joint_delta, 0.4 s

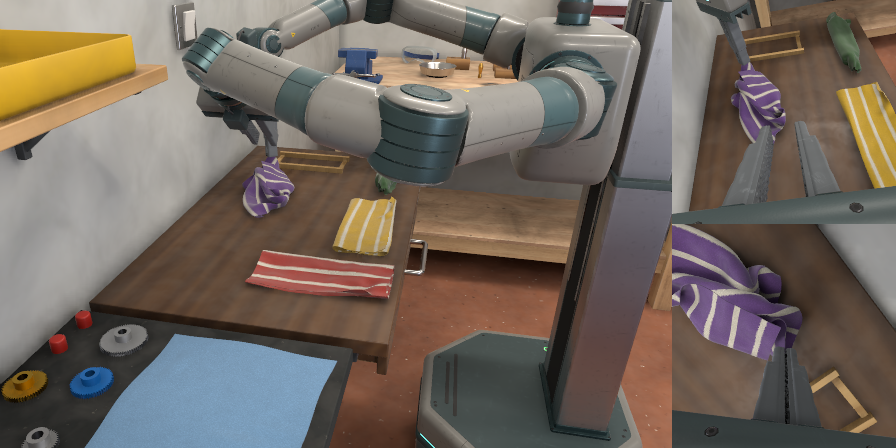R joints 108 12 -119 72 -60 70 8, 703 -44 880, -4 9 -100, 66 -75 -9, 1. L joints 99 61 -90 91 136 -73 -63, 613 263 1018, 0 -74 -67, -100 1 0, 26. Torso joints 597. Base. Camera 279 1210 1333, 18 -88 -45, -98 -20 1

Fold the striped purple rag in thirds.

R535496514499520531473499 L502500500499500498501500 T498 B500500500
